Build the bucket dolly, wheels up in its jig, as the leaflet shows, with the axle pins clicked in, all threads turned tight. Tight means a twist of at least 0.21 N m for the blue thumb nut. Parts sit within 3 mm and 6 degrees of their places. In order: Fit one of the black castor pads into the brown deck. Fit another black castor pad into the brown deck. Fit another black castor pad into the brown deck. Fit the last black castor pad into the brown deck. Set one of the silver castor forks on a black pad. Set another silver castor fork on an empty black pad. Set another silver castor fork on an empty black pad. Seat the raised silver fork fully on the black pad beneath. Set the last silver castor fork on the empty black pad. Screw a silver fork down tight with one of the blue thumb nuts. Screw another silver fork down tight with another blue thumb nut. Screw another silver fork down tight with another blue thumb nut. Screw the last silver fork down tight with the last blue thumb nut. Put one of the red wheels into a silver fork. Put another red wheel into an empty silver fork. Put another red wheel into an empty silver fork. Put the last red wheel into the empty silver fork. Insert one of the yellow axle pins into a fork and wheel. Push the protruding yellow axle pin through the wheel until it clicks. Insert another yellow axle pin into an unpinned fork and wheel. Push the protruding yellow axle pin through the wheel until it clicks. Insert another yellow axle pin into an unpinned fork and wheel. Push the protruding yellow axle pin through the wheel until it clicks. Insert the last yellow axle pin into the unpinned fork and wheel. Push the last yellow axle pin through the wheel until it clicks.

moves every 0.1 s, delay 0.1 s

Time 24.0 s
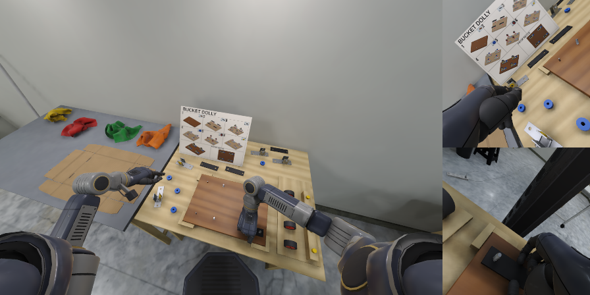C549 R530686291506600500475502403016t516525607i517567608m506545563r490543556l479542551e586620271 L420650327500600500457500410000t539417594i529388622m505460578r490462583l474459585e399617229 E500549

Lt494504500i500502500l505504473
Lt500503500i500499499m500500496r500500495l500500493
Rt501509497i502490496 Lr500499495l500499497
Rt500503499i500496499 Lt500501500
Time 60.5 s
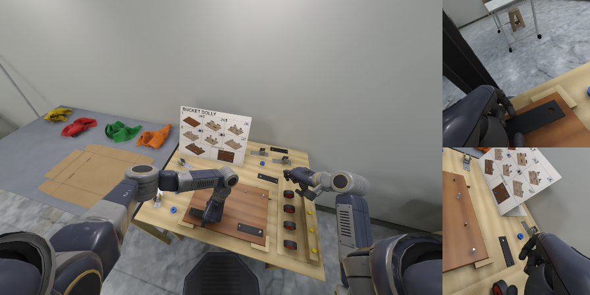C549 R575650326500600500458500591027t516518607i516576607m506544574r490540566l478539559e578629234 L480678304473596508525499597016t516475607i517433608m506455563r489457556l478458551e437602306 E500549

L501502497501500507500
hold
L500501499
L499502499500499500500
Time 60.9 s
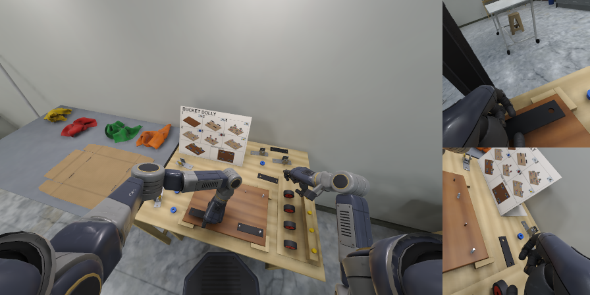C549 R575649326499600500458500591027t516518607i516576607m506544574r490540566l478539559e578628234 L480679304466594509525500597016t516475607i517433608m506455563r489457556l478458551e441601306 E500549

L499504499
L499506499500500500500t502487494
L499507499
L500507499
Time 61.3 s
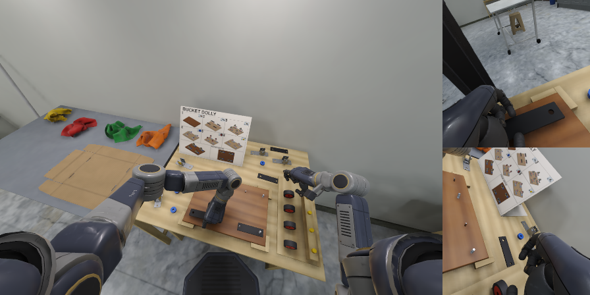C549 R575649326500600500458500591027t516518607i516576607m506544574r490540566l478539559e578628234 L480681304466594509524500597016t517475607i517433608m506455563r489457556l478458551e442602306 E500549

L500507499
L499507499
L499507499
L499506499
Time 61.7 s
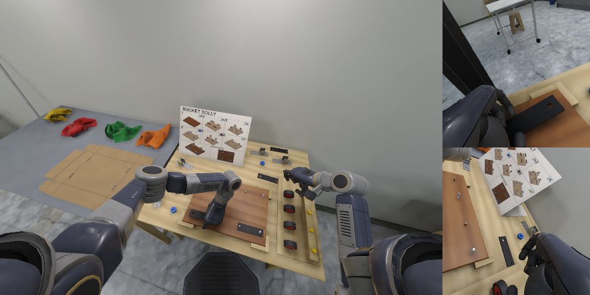C549 R575649326499600500458500591027t516518607i516576607m506544574r490540566l478539559e578628234 L480684304466594509524500597016t518475607i517433608m506455563r489457556l478458551e444603305 E500549

L499506499
L499506499
hold
L499505499
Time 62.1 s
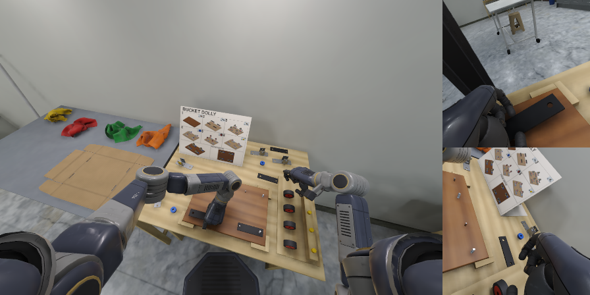C549 R575649327499600500458500591027t516518607i516576607m506544574r490540566l478539559e578628235 L480684304466594509525500597017t519475607i517433607m506455563r489457556l478458551e444604305 E500549

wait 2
L499501499t498487495i502513496
L499497499
L499494499
L499491499
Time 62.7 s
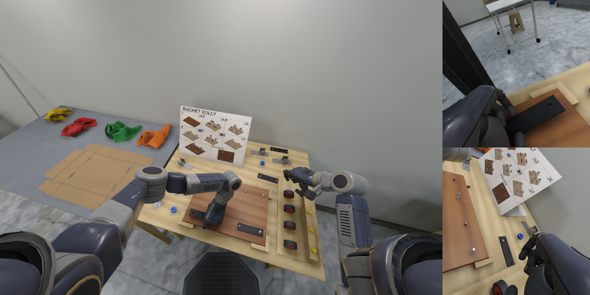C549 R575649326499600500458500591027t516518607i516576607m506544574r490540566l478539559e579628234 L480683304466594509525500597016t517475607i517433609m506455563r489457556l478458551e443603305 E500549

L499489499
L499489499
L499490499
L500491499
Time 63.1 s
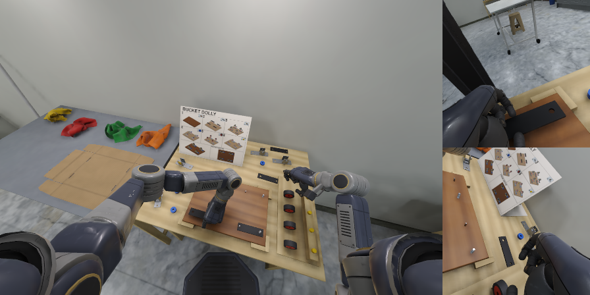C549 R575649326499600500458500591027t516518607i516576607m506544574r490540566l478539559e578628234 L480679304466594509525500597016t516475607i517433609m506455563r489457556l478458551e441602306 E500549

hold
L499498499
hold
Li503514493
L499500500
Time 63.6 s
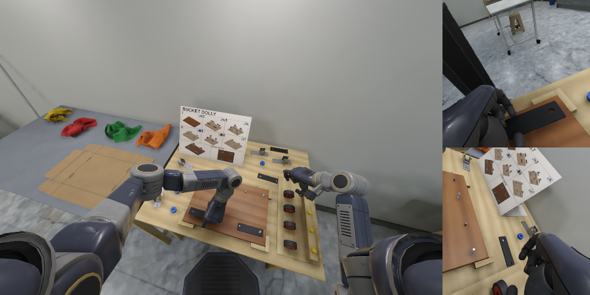C549 R575649326499600500458500591027t516518607i516576607m506544574r490540566l478539559e578628234 L480678304466594509525500597016t516475607i517433609m506455563r489457556l478458551e441602306 E500549

L499502500500499502500
L499503501499499503500
hold
hold
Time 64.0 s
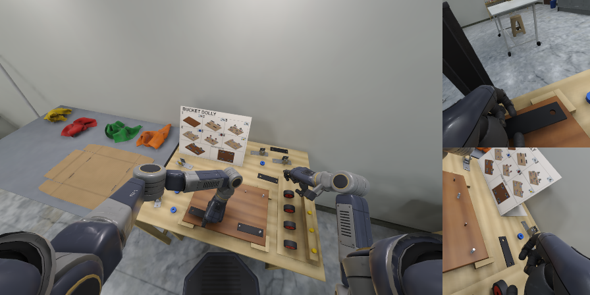C549 R575649326499600500458500591027t516518607i516576607m506544574r490540566l478539559e578628234 L479678304463593507524502597016t516475607i518433609m506455563r489457556l478458551e443602306 E500549

hold
L499501499502497499500
L499502499502496499500
L499503498501497500500
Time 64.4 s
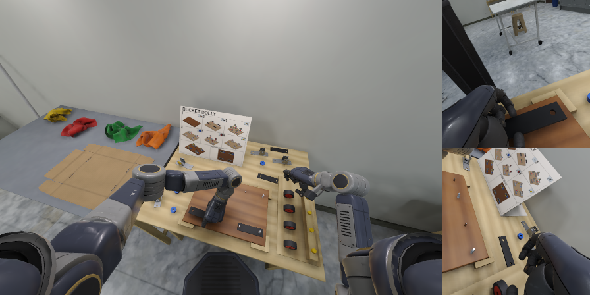C549 R575649326499600500458500591027t516518607i516576607m506544574r490540566l478539559e578628234 L480679305464593508520500598016t516475607i518433609m506455563r489457556l478458551e442602306 E500549

L500504498
L500505499
L499506499e503499501
L499507499
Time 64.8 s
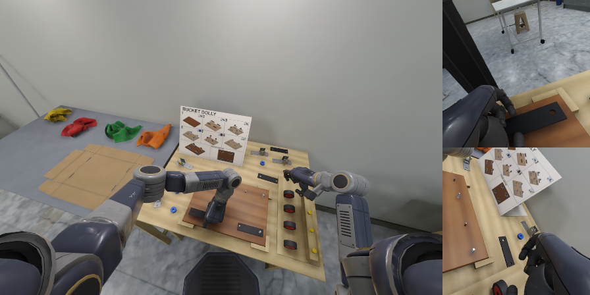C549 R575649326499600500458500591027t516518607i516576607m506544574r490540566l478539559e578628234 L480681304463593508519500598016t516475607i518433609m506455563r489457556l478458551e443603306 E500549

L499507500
L499507499
L499507499
L499505499
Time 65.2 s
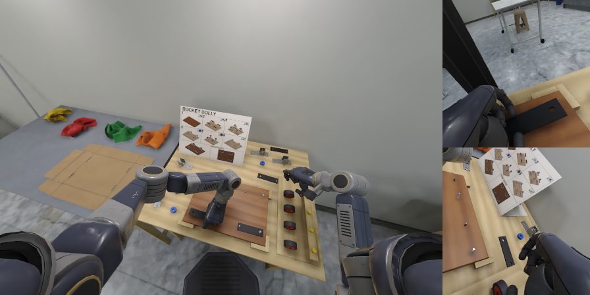C549 R575649326499600500458500591027t516518607i516576607m506544574r490540566l478539559e578628234 L480684304463593507519500598016t516475607i518433608m506455563r489457556l478458551e444603305 E500549

L499506499
Lt501488495
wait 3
L499502499
L499498499
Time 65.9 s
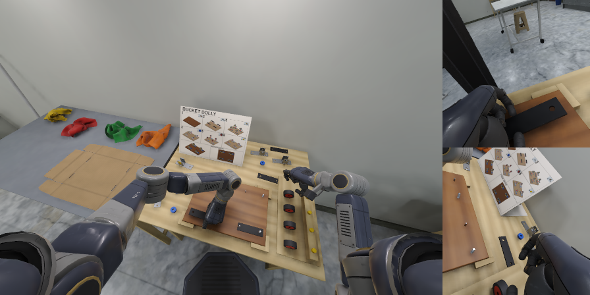C549 R575649327499600500458500591027t516518607i516576607m506544574r490540566l478539559e578628235 L480684305463593508520500598016t517475606i519433608m506455563r489457556l478458551e444604305 E500549

L499494499
L499491499
L499489499
L499490499
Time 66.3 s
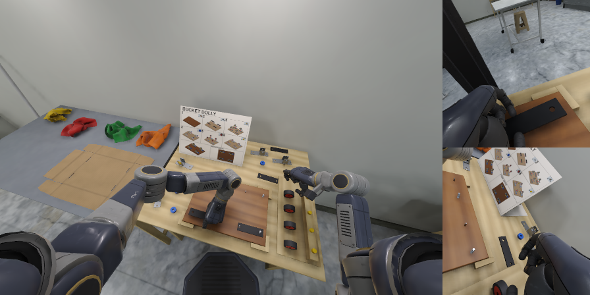C549 R575649326499600500458500591027t516518607i516576607m506544574r490540566l478539559e578628234 L480681304463593508520500598016t517475607i518433608m506455563r489457556l478458551e442603305 E500549

L499490499
L499491499
L499494499
Lt502488495
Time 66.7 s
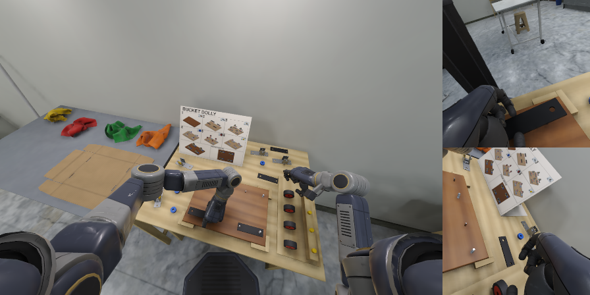C549 R575649326499600500458500591027t516518607i516576607m506544574r490540566l478539559e578628234 L480678304464593508519500598016t517475607i518433608m506455563r489457556l478458551e441602306 E500549

hold
hold
L499501500500501496500
L499501500500502493500
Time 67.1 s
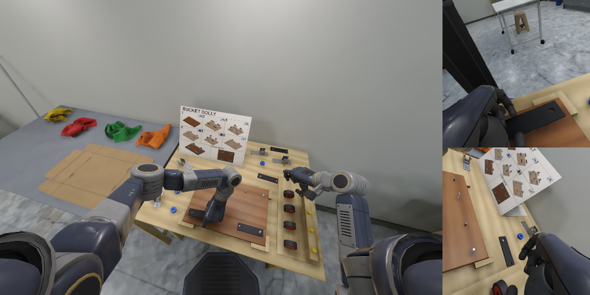C549 R575649326499600500458500591027t516518607i516576607m506544574r490540566l478539559e578628234 L480677304464593508520499598016t518475607i518433608m506455563r489457556l478458551e440602306 E500549

L498501499499502492500
L499502499499501492500
L499501500499501495500e494498500
hold
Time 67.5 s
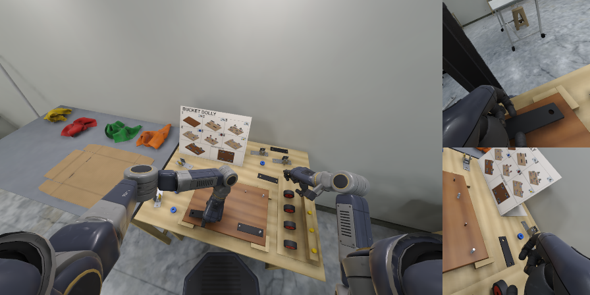C549 R575649326499600500458500591027t516518607i516576607m506544574r490540566l478539559e579628234 L480678304475597507522498598016t518475607i518434608m506455563r489457556l478458551e435602305 E500549

hold
hold
L501500498500501503500
L501501498500502507500
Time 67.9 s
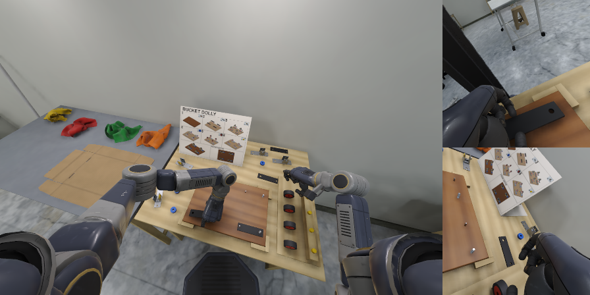C549 R575649326499600500458500591027t516518607i516576607m506544574r490540566l478539559e578628234 L480679305475597507522499597016t518475607i518434608m506455563r489457556l478458551e437602306 E500549

L501501498500502508500
L502500498500503508500
L502500497500503508500
L501501498500502508500
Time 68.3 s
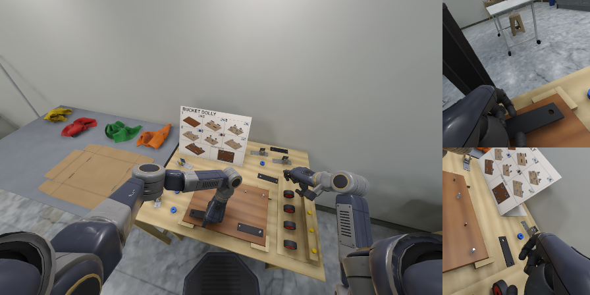C549 R575649326499600500458500591027t516518607i516576607m506544574r490540566l478539559e578628234 L480679304464593508526502596016t518475607i518434608m506455563r489457556l478458551e445602306 E500549

L501501498500502508500
L501500498500502508500
L501500498
L500500498500501501500
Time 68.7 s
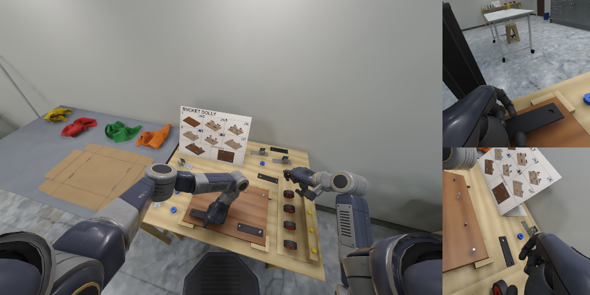C549 R575649326500600500458500591027t516518607i516576607m506544574r490540566l478539559e578628234 L481679304453588509528506596016t518475607i518434608m506455563r489457556l478458551e452602306 E500549

L499500499
hold
hold
hold
L500499499501500502500
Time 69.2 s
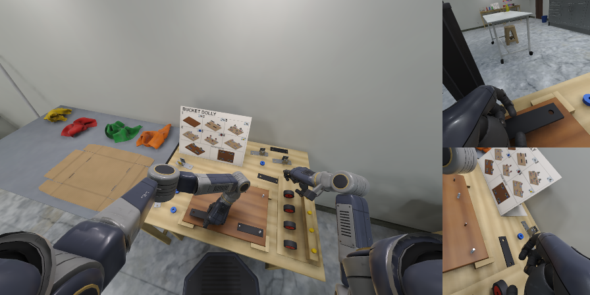C549 R575649326499600500458500591027t516518607i516576607m506544574r490540566l478539559e578628234 L481679304453588509529506596016t518475607i518434608m506455563r489457556l478458551e452602306 E500549

L501500499501499504500
L501500499501499503500t499487495
L500500499
L499501500
